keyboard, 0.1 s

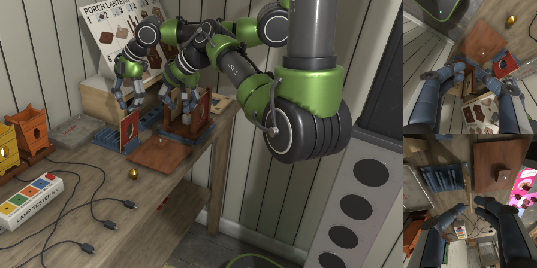R -193 512 920, -2 96 -28, 90 -10 -41, 16, tips 0 -17 145, 12 16 147, -12 16 147. L -32 452 827, -3 94 34, -100 0 -7, 17, tips 0 18 145, 12 -17 146, -12 -17 146. Base. Camera 668, 3 55 84, 100 -6 0

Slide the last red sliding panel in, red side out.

R> d1 f8 s1
